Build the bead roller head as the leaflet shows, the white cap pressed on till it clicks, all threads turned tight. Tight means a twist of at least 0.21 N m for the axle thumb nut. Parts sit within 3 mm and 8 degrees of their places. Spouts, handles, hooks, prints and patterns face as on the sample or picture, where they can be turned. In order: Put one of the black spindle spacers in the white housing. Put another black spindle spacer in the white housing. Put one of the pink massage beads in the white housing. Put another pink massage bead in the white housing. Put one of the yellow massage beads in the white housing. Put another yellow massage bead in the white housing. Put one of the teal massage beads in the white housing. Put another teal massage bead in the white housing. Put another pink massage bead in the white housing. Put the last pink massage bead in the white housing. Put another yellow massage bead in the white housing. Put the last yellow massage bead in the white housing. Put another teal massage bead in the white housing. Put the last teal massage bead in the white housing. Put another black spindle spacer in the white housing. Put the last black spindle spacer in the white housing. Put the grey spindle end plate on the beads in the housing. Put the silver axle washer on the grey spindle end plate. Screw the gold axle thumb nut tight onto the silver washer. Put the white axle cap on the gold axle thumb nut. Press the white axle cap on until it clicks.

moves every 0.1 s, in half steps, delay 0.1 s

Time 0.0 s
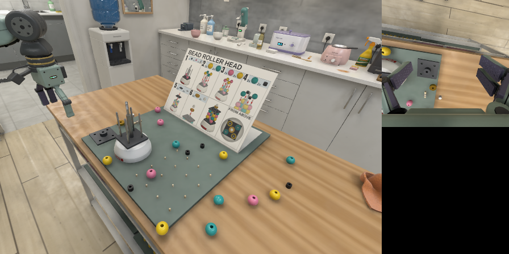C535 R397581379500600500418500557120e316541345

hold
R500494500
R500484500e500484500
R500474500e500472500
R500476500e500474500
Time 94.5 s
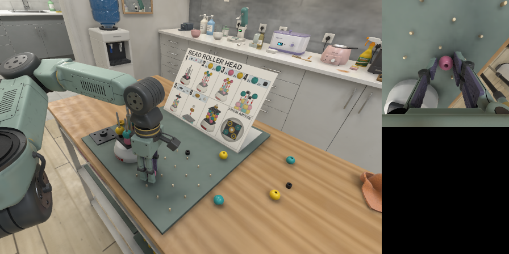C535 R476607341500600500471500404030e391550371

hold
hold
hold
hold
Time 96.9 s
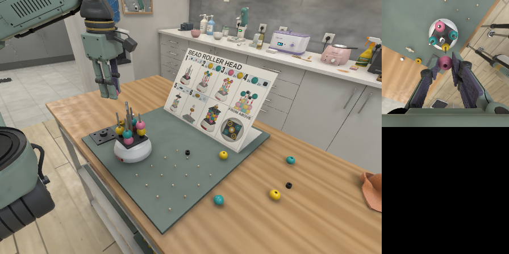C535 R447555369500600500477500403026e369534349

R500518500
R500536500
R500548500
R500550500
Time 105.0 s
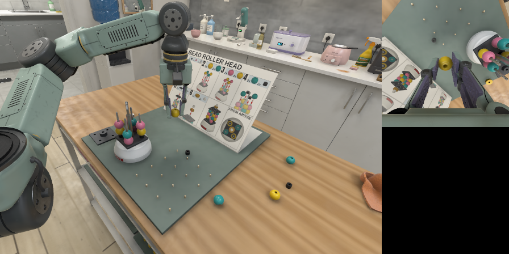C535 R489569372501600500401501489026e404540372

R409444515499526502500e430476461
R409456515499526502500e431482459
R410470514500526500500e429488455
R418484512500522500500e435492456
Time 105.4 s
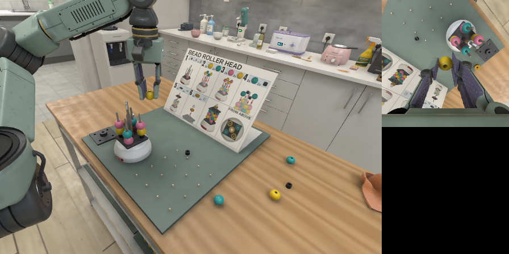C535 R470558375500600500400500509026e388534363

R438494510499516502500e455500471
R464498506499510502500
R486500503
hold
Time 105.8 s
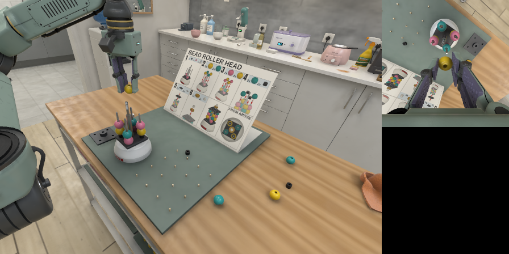C535 R456555377500600499402500522026e378534357

hold
R501520498e492494490
R501542498e482492480
R500552500e480502486
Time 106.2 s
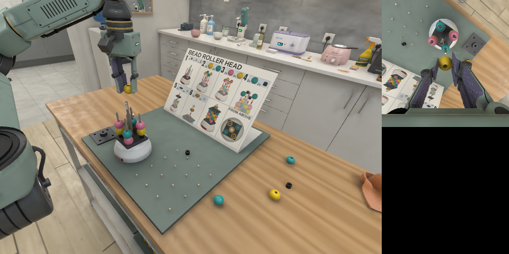C535 R456557377500600499402500522026e377534356

R500550500
R500540500
R500532500
R501534498
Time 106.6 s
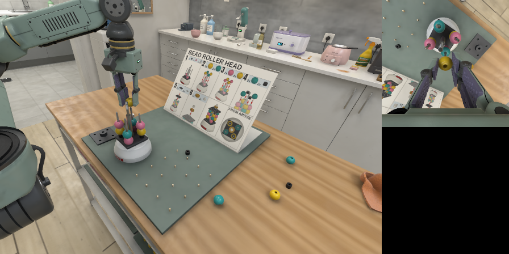C535 R456567377500600499402500522026e374536355

R500542500
R500544500
R500538500
R500522500
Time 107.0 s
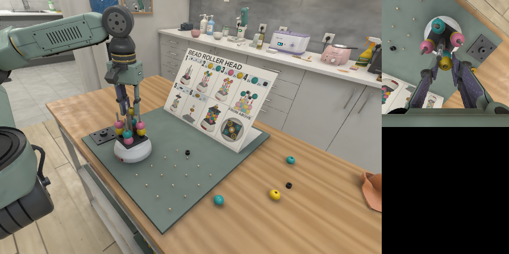C535 R456576377500600499402500522026e372541356

R500508500
hold
hold
R500500500502500501510
R500500500502500501509
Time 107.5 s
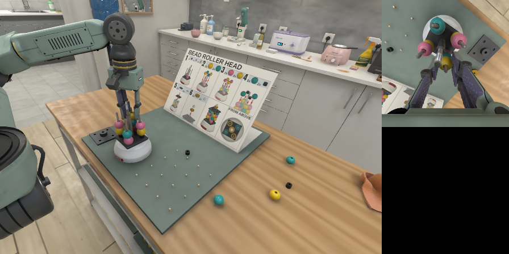C535 R456579377500600499402500522026e372542356

R500500500500500500500
hold
hold
hold
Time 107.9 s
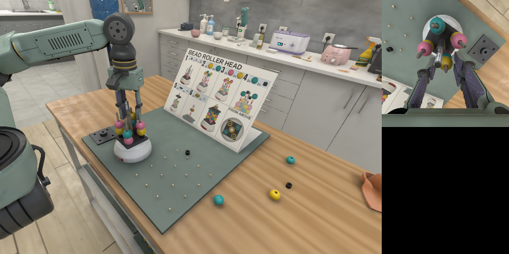C535 R456579377500600500402500522035e372542356

R500488500
R500470500
R500446500e510470492
R500422500e515458490
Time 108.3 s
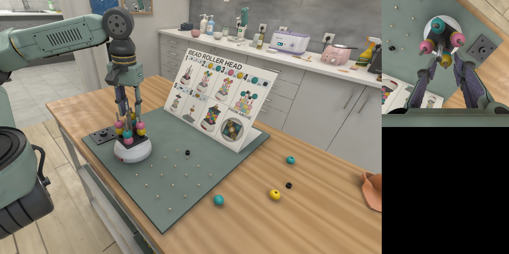C535 R456574377500600500402500522035e372541356

R507408497e525454494
R520408491e537456501
R544434482e549468515
R572472469e561476527
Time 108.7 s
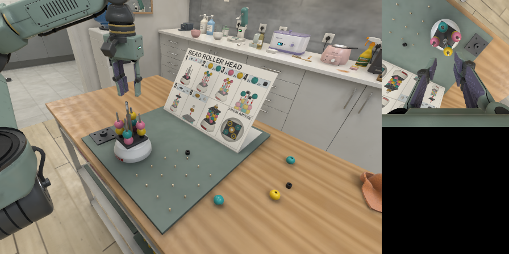C535 R459555376500600500402500522035e377531355

R588506462e567488536
R592522459e569490532
R588532462e564488525
R588538462e567494524
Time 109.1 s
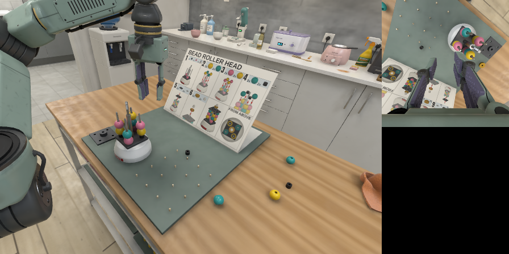C535 R477557368499600500402499522035e392527361

R589542460e578516537
R588542462e581520537
R588544462
R586542461e584518523
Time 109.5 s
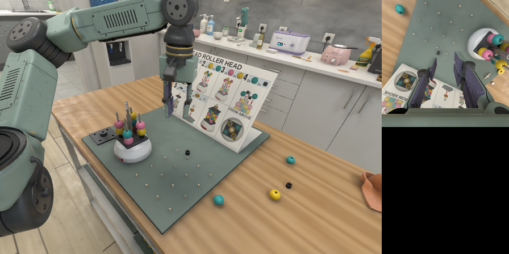C535 R496565359499600500402499522035e408529368

R585540463e591530524
R587542464e588524516
R588542462e586512505
R586542461e584508497
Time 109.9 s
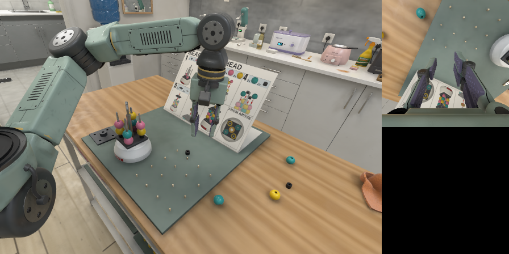C535 R515575351499600500402499522035e428533372

R587542464
R587540464
R584540464
R584542464
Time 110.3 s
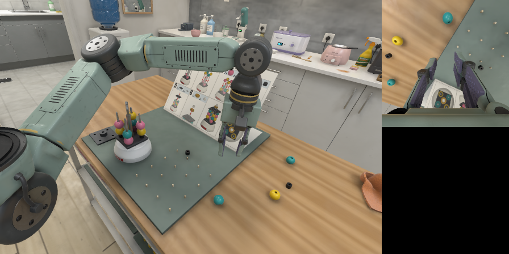C535 R534583342499600500402499522035e447535370

R587542464
R587542464
R584540464
R582538465
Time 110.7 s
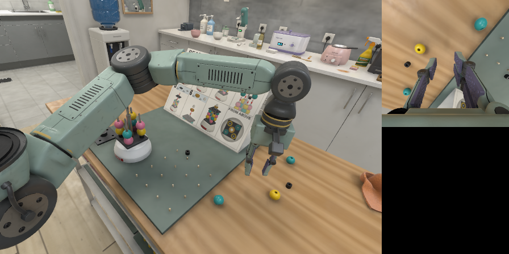C535 R553593334499600500402499522035e466539365

R570532472
R552524480
R531516488
hold
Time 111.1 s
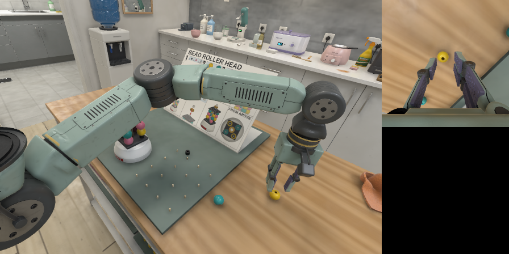C535 R566599328499600500402499522035e481544357

R502500501
hold
hold
R501514505500500500508
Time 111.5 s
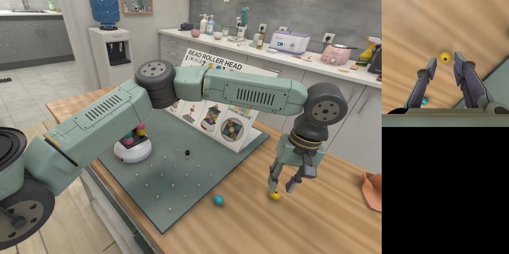C535 R567599328500600500402500522035e482545357

R502528508
R500536507
R501534503
R500532500
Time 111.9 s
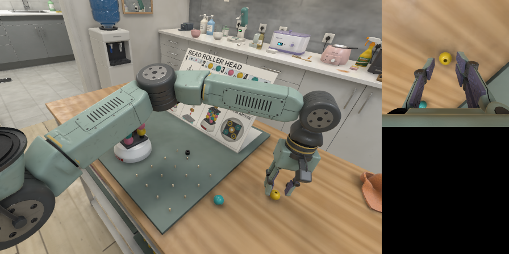C535 R567605329499600500402500522043e482547358

R500528500
R500516500
hold
hold
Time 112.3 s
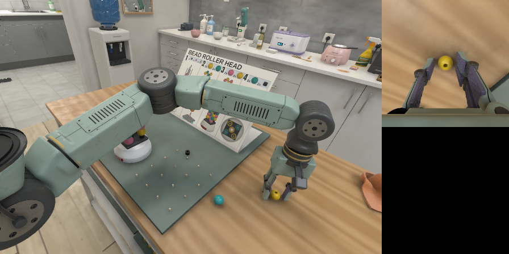C535 R567610329500600500402500522043e482550358

hold
hold
R500500500500500500475
hold
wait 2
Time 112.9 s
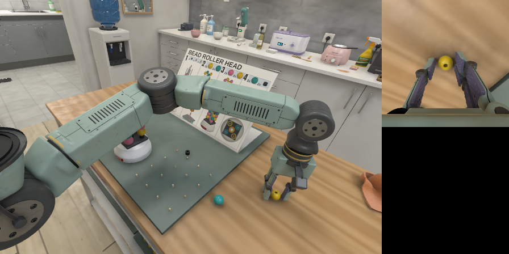C535 R567610329500600500402500522036e482550358

hold
hold
hold
hold
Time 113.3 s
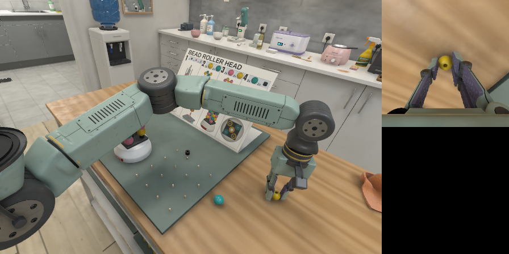C535 R567610329500600500402500522026e482550358

R499490502
R496472502
R480458507500498500500
R458456512500496500500
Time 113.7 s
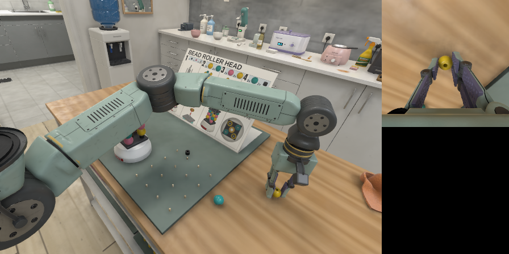C535 R567606330500600500402500522026e482548358

R436454518500492500500
R421456523499490502500
R413458525499490502500
R407456526499488502500e416490538
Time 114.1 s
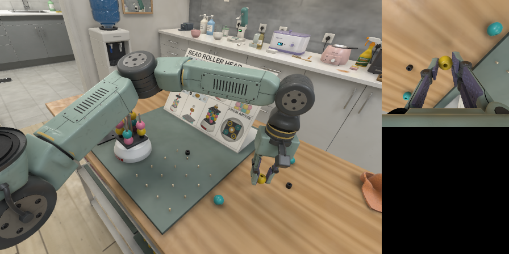C535 R552596334500600500401500516026e470542364

R406456525499488502500e418498535
R406456528499490502500
R409458527499490502500
R407456526499488502500
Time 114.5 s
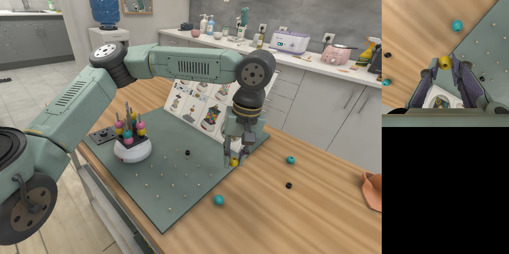C535 R532586339501600500400501508026e451539371

R408458524501488503500
R407456526501490503500
R410456525499490502500
R406456528498488503500
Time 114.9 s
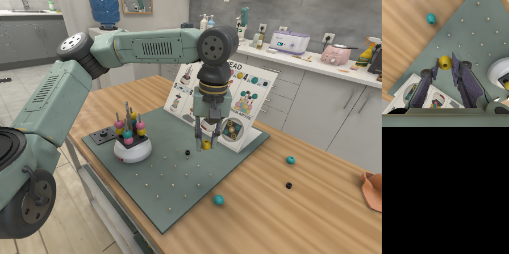C535 R512577345501600500400501500026e431536373

R406456528499488502500
R407456526499490502500
R408458524499490502500e410486474
R410458525499490502500e410484467
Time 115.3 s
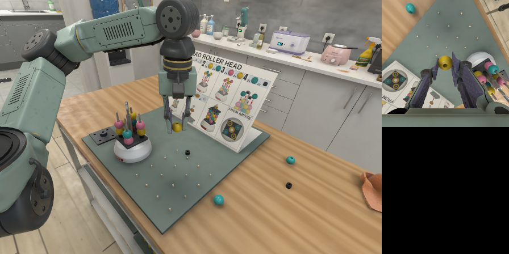C535 R492568350501600500400501491026e411535372

R407456526499488502500
R409458527499490502500
R408464529499490502500e423508468
R410474525499490502500e422496455
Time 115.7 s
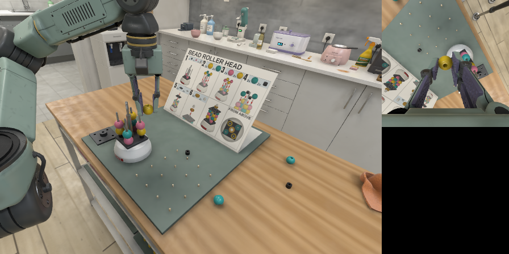C535 R472559356501600500401501483026e392534365

R419482522501490503500e423484442
R441490516501492503500e444486453
R468496511e470496475
R485500505
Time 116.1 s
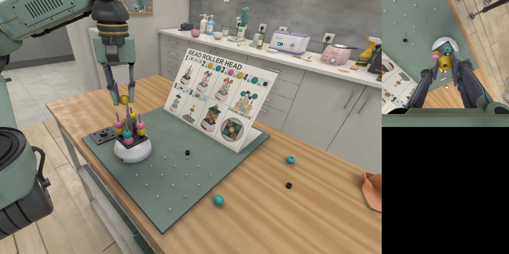C535 R457555360500600500403500477026e377533355

R497500501500500500500
hold
hold
R500522500
R500542500
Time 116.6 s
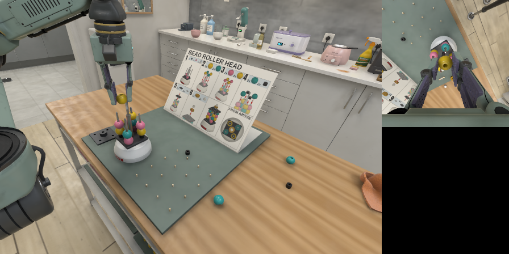C535 R456555360500600500403500477026e375533354

R500552500
R500550500
R500542500
R500532500
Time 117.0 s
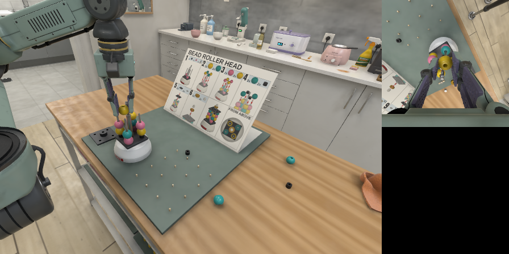C535 R456565360499600500403499477026e373538355

R500534500e491514499
R500542500e488514497
R500546500e486502489
R500538500e484488481
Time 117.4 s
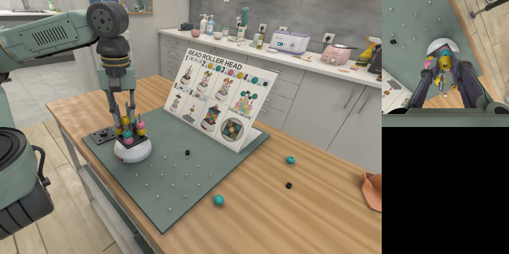C535 R456574360500600500403500477026e371542355

R500522500e490488485
hold
hold
hold
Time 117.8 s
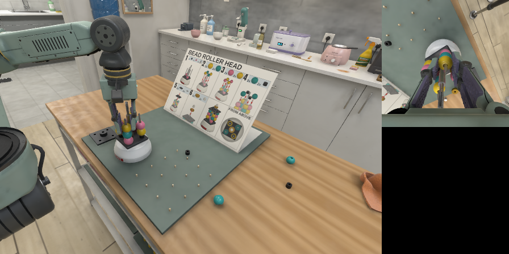C535 R456579360500600500403500477026e369540353

hold
R500500500500500500510
R500500500500500500509
hold
hold
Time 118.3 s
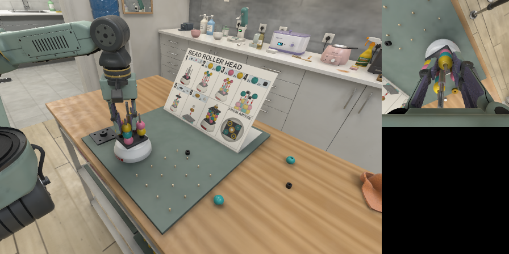C535 R456579360500600500403500477033e369540353

R500496500
R500480500
R500458500
R500430500
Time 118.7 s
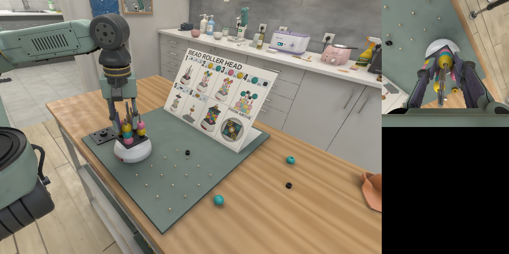C535 R456577360500600500403500477035e369539352

R501414498500498500500
R510420495500490500500e525464501
R523444488500482500500e536476514
R534470483499472502500e537484520
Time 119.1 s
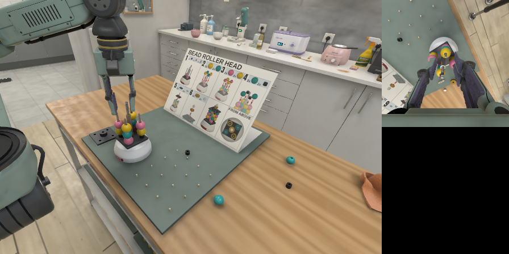C535 R457561360500600500403500474035e373532352

R538494479499466502500e535488519
R539506477500462500500e528480508
R538512479501462498500e527486509
R538516479500462500500e530492516
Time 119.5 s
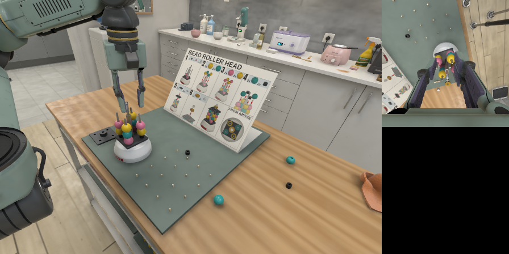C535 R465558356499600500412499452035e381528355

R540518480500464500500e531488511
R538518479500464500500e531494514
R537518478500464500500e532498517
R538518479501464498500e536504522
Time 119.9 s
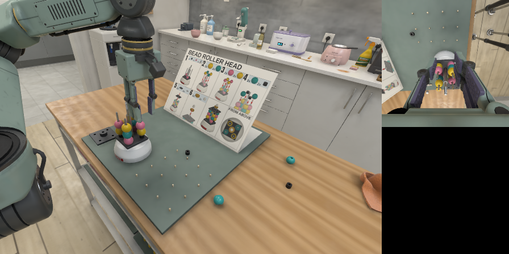C535 R473561351499600500430499429035e388526358

R538516479501464498500e541512529
R538518479498464499500e542512527
R538518479498464499500e540508522
R538518479500462500500e546514525
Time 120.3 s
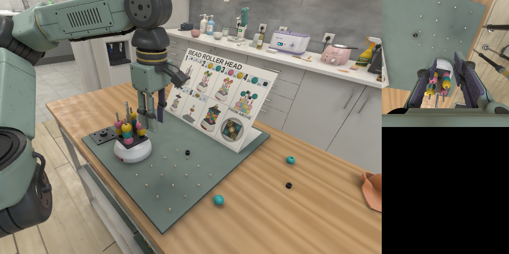C535 R482565346499600500451499413035e396527363

R537518480500462500500e547518526
R538518479500462500500e546512521
R538518479501464498500e546508516
R538518479501464498500e545508515
